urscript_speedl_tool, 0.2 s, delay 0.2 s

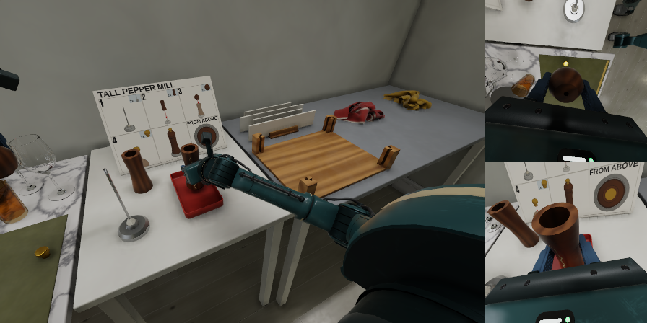R -158 413 528, -55 44 71, 78 0 62, 45. L -449 233 308, 0 100 -1, 31 -1 -95, 57. Base. Camera 510, 0 60 80, 100 0 0

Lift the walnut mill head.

speedl(in_tool([-0.025, -0.001, 0.008, 0.00, 0.00, 0.00]), a=5) # right
rq_move(172) # right
speedl(in_tool([0.000, 0.000, 0.000, 0.00, 0.00, 0.00]), a=5) # left
rq_move(145) # left
set_base([0.000, 0.000, 0.00])
